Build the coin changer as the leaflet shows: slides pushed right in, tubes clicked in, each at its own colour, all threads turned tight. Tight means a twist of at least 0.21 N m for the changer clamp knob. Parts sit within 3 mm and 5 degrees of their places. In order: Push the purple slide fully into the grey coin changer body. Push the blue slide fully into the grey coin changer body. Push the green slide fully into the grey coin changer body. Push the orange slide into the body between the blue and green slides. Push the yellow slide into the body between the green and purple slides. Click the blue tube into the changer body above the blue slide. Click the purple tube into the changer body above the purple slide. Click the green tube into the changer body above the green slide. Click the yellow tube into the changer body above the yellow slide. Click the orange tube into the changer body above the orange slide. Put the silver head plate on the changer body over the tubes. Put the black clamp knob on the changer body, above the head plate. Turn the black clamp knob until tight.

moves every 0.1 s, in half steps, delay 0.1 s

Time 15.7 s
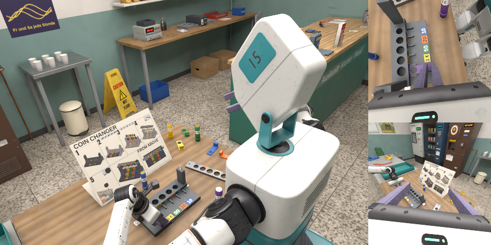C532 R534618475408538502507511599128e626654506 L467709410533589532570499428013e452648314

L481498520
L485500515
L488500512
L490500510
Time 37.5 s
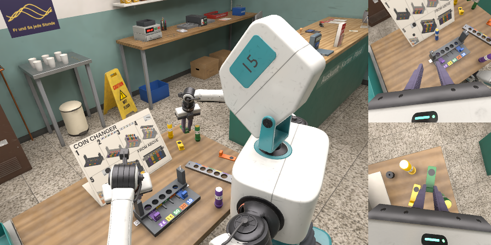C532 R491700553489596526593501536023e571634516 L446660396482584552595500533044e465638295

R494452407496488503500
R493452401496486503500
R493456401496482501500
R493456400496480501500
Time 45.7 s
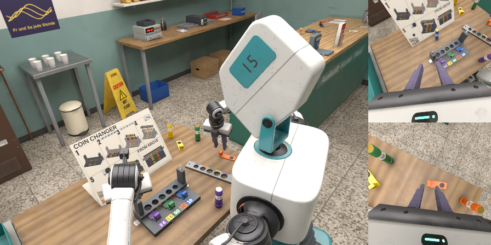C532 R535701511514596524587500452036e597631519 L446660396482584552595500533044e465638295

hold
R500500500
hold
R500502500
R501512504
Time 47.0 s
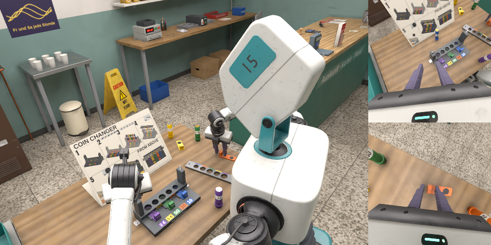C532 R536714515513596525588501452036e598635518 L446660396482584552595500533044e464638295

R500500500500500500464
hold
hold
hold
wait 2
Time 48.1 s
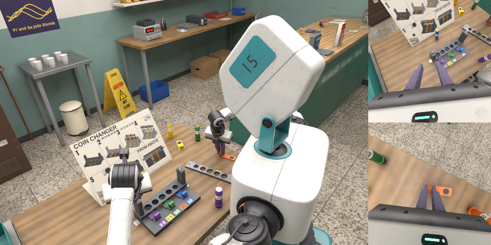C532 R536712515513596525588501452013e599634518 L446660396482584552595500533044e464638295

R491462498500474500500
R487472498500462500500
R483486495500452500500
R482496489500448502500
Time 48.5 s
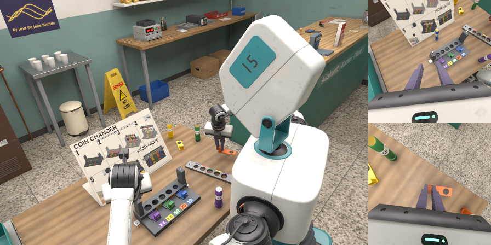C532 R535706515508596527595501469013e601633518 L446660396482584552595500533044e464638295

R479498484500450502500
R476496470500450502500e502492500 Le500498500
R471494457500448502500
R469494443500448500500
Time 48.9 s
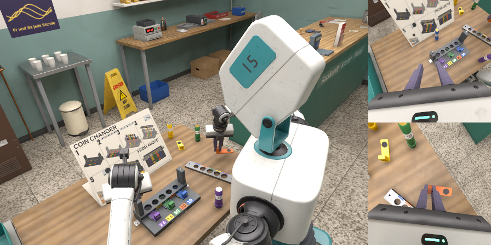C532 R530705511496596528600502508013e603632518 L446660396482584552595500533044e464638295

R467494433498450498500
R464494428498450500500
R463494422498448500500
R461492416498448500500e447490502
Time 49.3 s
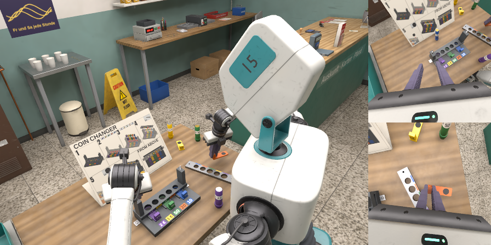C532 R523703496486596524589502546013e597632519 L446660396482584552595500533044e465638295

R461492412498450500500
R460490408500450500500
R462492406500450498500
R459492404500448498500
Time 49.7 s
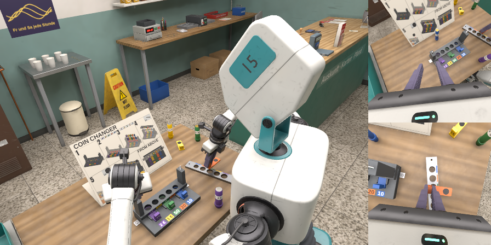C532 R514701477478596517564502577013e582630518 L446660396482584552595500533044e464638295

R459492404498448500500e419488481
R462490406498450500500
R464492409500450500500
R465494411500448500500
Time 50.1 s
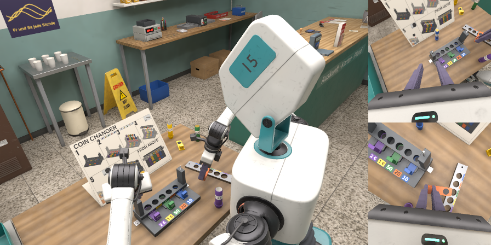C532 R506699455474596507529501596013e563628514 L446660396482584552595500533044e465638295

R465494415498448500500
R468496421498450500500
R470498426500450500500e447496465
R473500436500450502500e457496469
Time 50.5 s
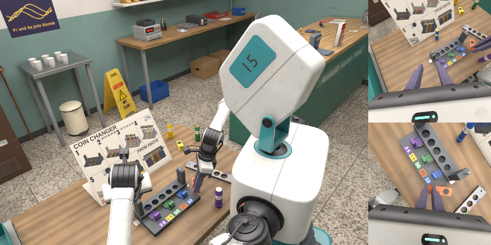C532 R499698436474596497490501600013e548628506 L446660396482584552595500533044e465638295

R480502447498448502500e474504481
R484508460498448502500e486508490
R489516474498450502500
R492524481498456500500
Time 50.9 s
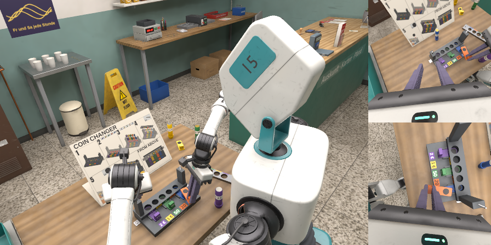C532 R494699424476596487452500588013e541628501 L446660396482584552595500533044e464638295

R495530485498464500500
R498532492500478500500
R500530498500490500500
R500516500
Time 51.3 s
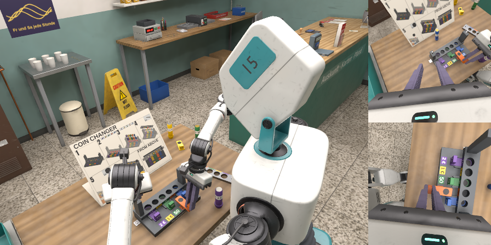C532 R493706421481596480431501572013e540633501 L446660396482584552595500533044e464638295

hold
hold
R495504505
R490508512
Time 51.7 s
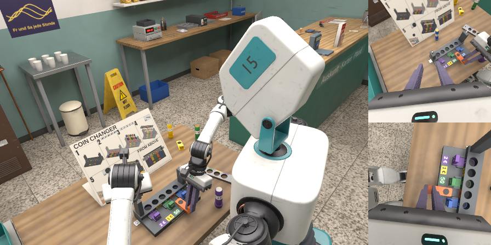C532 R493708421481596480430501571013e540634501 L446660396482584552595500533044e464638295

R483508519498500502500
R478504525
R475502527
R473500528
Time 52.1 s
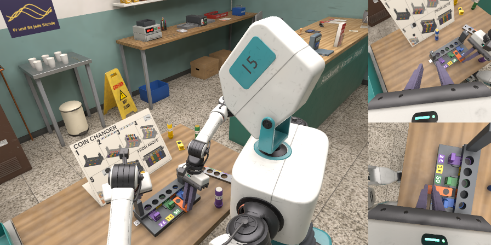C532 R489709424480596479430501571013e542635502 L446660396482584552595500533044e464638295

R473500528
R476500525
R480500522
R483500518
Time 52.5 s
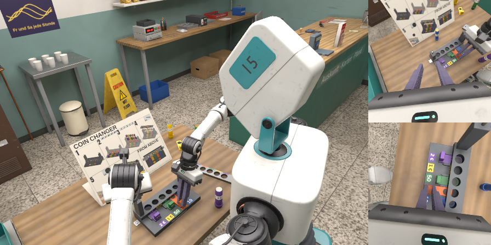C532 R484709430480596479430501571013e543636503 L446660396482584552595500533044e464638295

R487500515
R490500510
R491500508
R493500507
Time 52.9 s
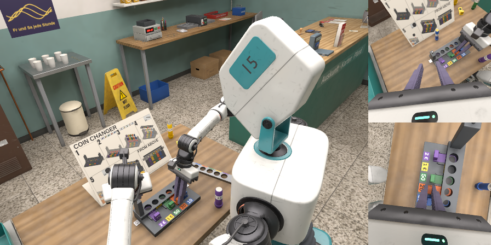C532 R481709434480596479430501571013e544636503 L446660396482584552595500533044e464638295

hold
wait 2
R498500502
R498500502502500500510
hold
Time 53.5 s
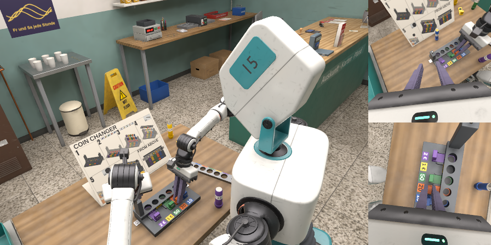C532 R480709434480596479430501571013e544636503 L446660396482584552595500533044e464638295

hold
hold
R500500500
hold
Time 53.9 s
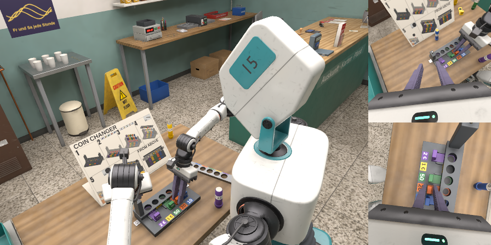C532 R480709434480596480430501571023e544636503 L446660396482584552595500533044e464638295

R500498500
R500486500
R500472502
R498456511498502500500
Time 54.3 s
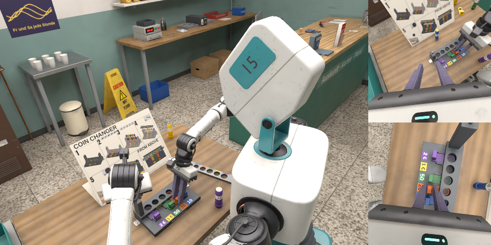C532 R480708434480596480430501571023e544635503 L446660396482584552595500533044e464638295

R494444522e514466510
R487438539500504500500
R480440557500506502504
R477440572498508502500
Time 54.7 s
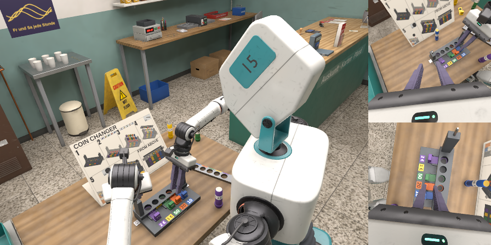C532 R478696439480596479431501572023e546629505 L446660396482584552595500533044e464638295

R479442579498510500507
R482448585496514503500
R487460592495518505500
R499476600493526507500
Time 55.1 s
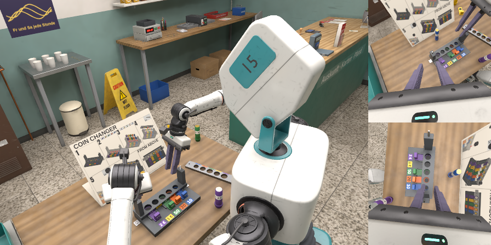C532 R473684456476595479437501578030e554625509 L446660396482584552595500533044e465638295

R507494602494532509505
R517510601494532509500
R523520597494530509500
R527526597498526509500
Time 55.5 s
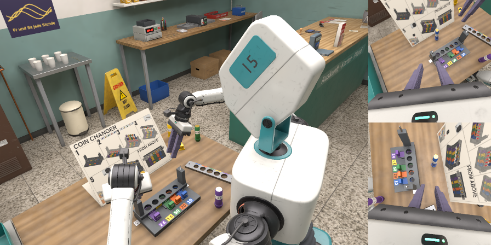C532 R475681479466592480455503589035e568627515 L446660396482584552595500533044e465638295

R529528596499522506500
R529526598501516504500e554508506
R531526598500510502500e545504504
R531526596502506502500
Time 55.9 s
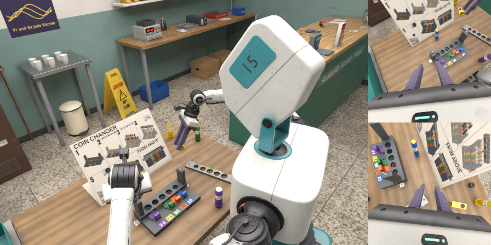C532 R480687500458590485471502596035e583631518 L446660396482584552595500533044e465638295

R530530592504506499500
R525530587
R521530579502504500500
R515534566
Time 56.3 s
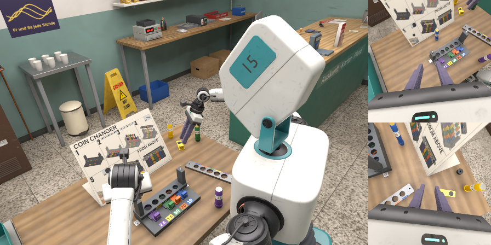C532 R487694523457590488475501597035e590634519 L446660396482584552595500533044e465638295

R508538551502502500500
R497536529
R491528508
R492514500
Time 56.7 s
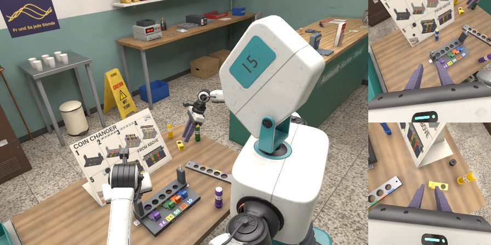C532 R488701532458590489476501597035e589636519 L446660396482584552595500533044e464638295

hold
R500500500
hold
hold
R496508499
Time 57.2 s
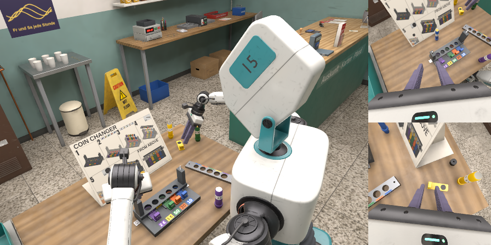C532 R487703532457590489476500597035e588637519 L446660396482584552595500533044e464638295

R491516498
R489522498502500500500
R487528498
R485530499
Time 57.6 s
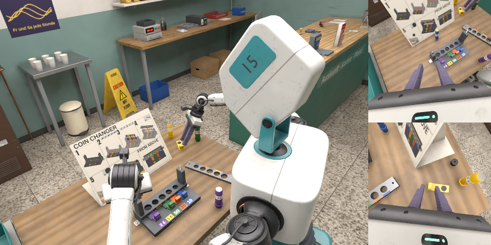C532 R486706532458590490476500597035e586638518 L446660396482584552595500533044e464638295

R484530499
R487524498
R491518498
R496510499
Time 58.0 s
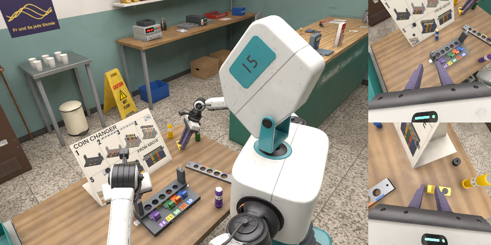C532 R483713532458590490476500597035e583640518 L446660396482584552595500533044e464638295

hold
hold
R500500500500500502465
hold
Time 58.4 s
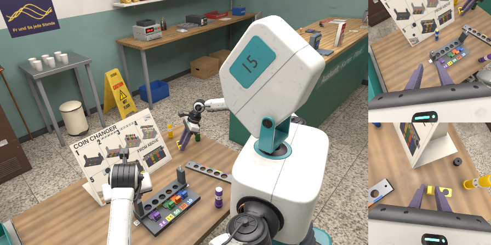C532 R482714531457590490476499597035e582641518 L446660396482584552595500533044e464638295

R500500500500500500500
hold
hold
hold
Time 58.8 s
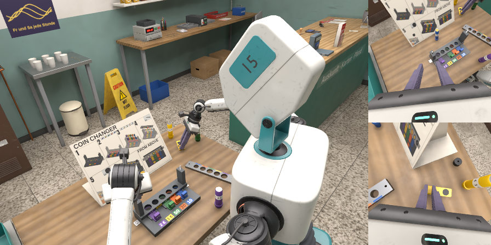C532 R482714531457590490476499597013e582641518 L446660396482584552595500533044e464638295

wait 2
R500484500
R502468498
R503452485
R502440467500496500500e515470503
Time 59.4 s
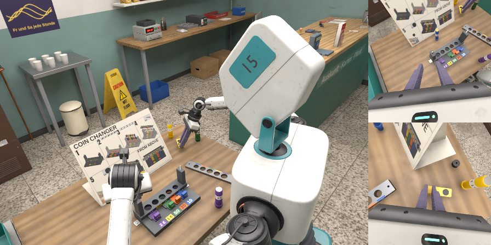C532 R482709531457590490477499597013e583640518 L446660396482584552595500533044e464638295

R502434449500494500500
R503434432498494500500
R503434422498492500500
R506436415498490498500
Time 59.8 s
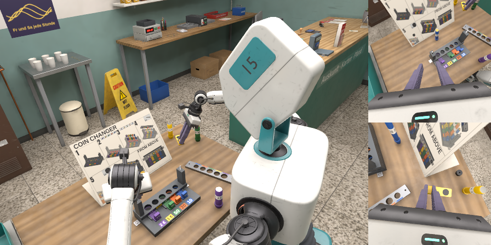C532 R483695518457590489473499596013e586634519 L446660396482584552595500533044e464639295

R503440408498488498500
R498446403498486498500
R495456397498482498500
R492462396498480500500
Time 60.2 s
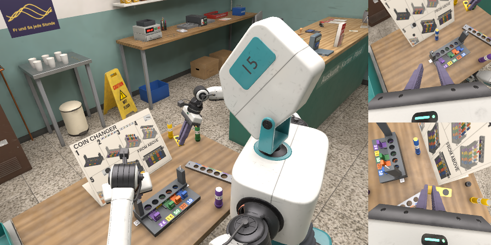C532 R484682498459590484464500593013e586630519 L446660396482584552595500533044e464639295

R488468392498480500500
R487476390498478500500e452482493
R485482391498476500500e449482491
R483488391498476500500
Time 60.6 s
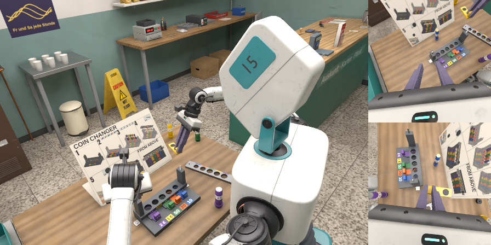C532 R481675474462590477449501586013e577626517 L446660396482584552595500533044e464638295

R483496389500478500500
R483502389500480500500
R487510390500480500500
R490520392500482502500
